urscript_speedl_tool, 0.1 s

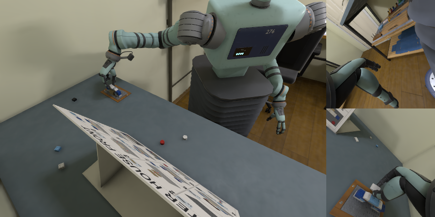R -261 416 619, 0 100 0, -73 0 -68, 5, tips 12 27 104, 13 50 105, 6 38 53. L 601 715 595, 0 100 1, -12 -1 99, 81, tips 13 10 103, 18 -89 104, 3 -90 105. Base. Camera 1286, -3 68 73, 100 4 0

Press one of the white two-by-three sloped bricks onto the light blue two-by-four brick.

speedl(in_tool([-0.035, -0.030, 0.021, 0.01, 0.01, -0.31]), a=5) # right
rq_move(255) # right
set_thumb([0.000, 0.000, 0.000]) # right
set_index([0.000, 0.000, 0.000]) # right
set_middle([0.000, 0.000, 0.000]) # right
speedl(in_tool([0.000, 0.000, 0.000, 0.00, 0.00, 0.00]), a=5) # left
rq_move(0) # left
set_thumb([0.000, 0.000, 0.000]) # left
set_index([0.000, 0.000, 0.000]) # left
set_middle([0.000, 0.000, 0.000]) # left
set_base([0.000, 0.000, 0.00])
